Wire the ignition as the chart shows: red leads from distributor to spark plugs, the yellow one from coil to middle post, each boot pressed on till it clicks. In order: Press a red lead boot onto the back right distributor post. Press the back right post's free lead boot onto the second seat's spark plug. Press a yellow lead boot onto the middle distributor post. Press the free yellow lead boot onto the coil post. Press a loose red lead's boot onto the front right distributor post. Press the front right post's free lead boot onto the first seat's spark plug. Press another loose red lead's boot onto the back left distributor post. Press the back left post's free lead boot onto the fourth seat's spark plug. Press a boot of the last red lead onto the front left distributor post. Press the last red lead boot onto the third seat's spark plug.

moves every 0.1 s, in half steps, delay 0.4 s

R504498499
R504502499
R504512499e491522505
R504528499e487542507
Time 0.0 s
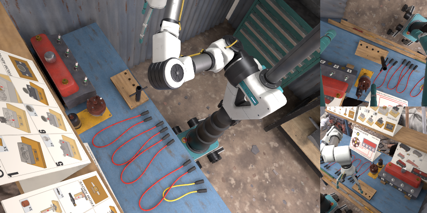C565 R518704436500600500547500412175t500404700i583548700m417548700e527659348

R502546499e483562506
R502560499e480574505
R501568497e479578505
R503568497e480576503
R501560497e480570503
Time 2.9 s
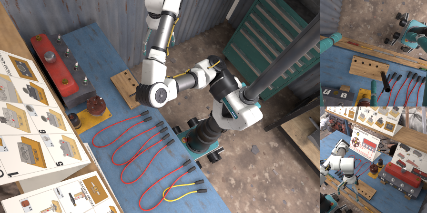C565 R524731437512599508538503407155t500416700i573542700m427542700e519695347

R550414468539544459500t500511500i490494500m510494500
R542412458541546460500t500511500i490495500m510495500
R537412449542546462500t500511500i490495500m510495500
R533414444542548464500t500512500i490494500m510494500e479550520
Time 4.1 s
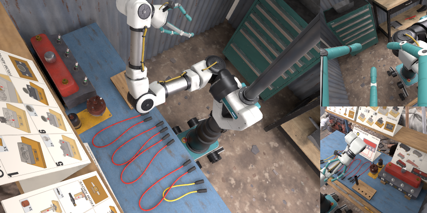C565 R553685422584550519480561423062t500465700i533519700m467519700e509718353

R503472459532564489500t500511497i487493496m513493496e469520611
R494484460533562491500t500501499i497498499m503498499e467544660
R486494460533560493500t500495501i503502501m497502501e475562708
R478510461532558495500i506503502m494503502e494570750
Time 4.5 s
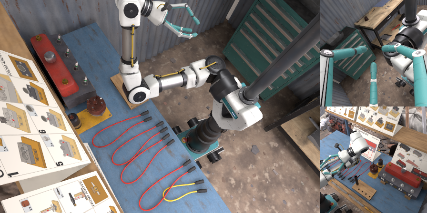C565 R556676414592539502468576444040t500476700i524514700m476514700e503723366

R473522461533554497500e523556763
R472534461532548501500e552534764
R471548459534540505500e579504756
R469558460532534508500e596476731
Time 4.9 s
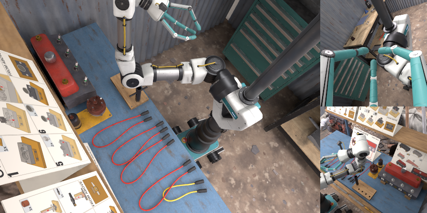C565 R555671404589536473458588477028t500479699i518510698m483510698e497728390

R469568460534530511500e607454702
R465580461536526513500e607434666
R463592460539524516500e592432623
R458604460540522518500e573440587
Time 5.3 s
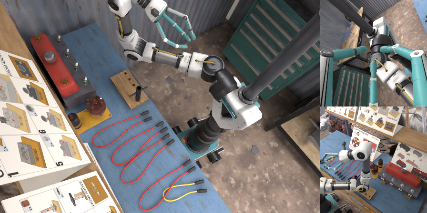C565 R550676398581542458455589503034t500476699i520512699m480511699e503734432

R456616458543522521500
R455622456546520522500e524470526
R454624455548520523500e506480504
R456624454548520523500
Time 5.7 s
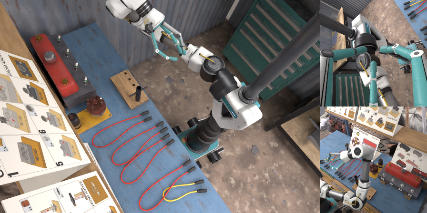C565 R543691390569558457451582531034t500476699i520512699m480511699e518725460

R458626453547518524500
R456626452547518524500
R457626451547518524500
R460628453547518524500e466506457
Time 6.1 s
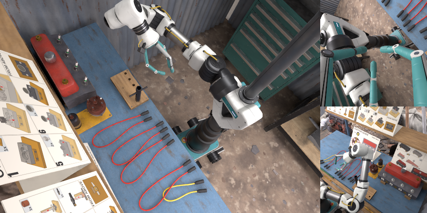C565 R535709384559573465448567553034t500476699i520512699m480511699e523718465

R461630454544516523500
R464632458539514520500
R468636463534512520500e473514459
R474640469529512515500
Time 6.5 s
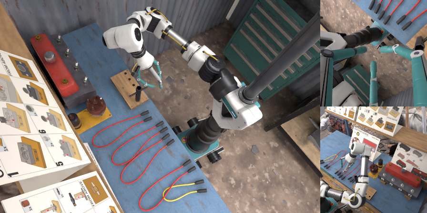C565 R526734377545588484448540576034t500476699i520512699m480511699e517718459

R481638475524510513500
R488618483516506509500
R492588488511504507500
R497550492
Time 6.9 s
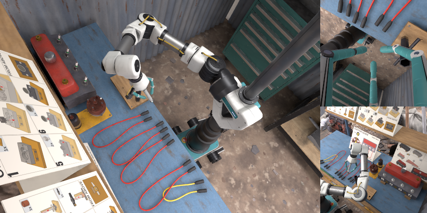C565 R518757371534594503452515587034t500476699i520512699m480511699e511720450

hold
R502506499
hold
hold
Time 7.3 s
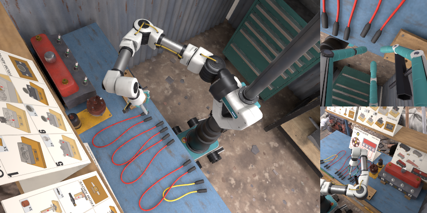C565 R515777369529595513455502589034t500476699i520512699m480511699e508725445

hold
hold
hold
R505496496
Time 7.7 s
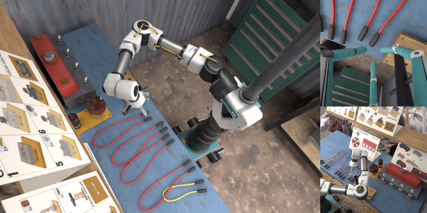C565 R514781368529595514456500590034t500476699i520512699m480511699e508726445

hold
hold
R504496499
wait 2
R502516499
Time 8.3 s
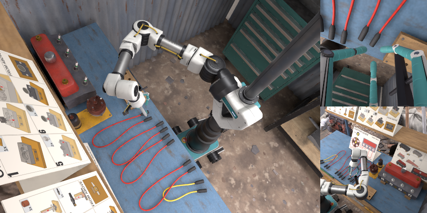C565 R515781368528595513456501590034t500476699i520512699m480511699e508726445

R501538502497500499500
R499560503497500497500
R497572503494502496500
R498578501e510524518
R500578500497502497500
R502564499
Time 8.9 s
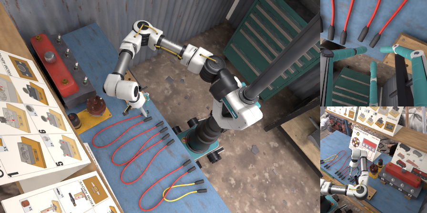C565 R515783368529595513456501590034t500476699i520512699m480511699e508727445

R502544499
R503524501
hold
Ri504502503
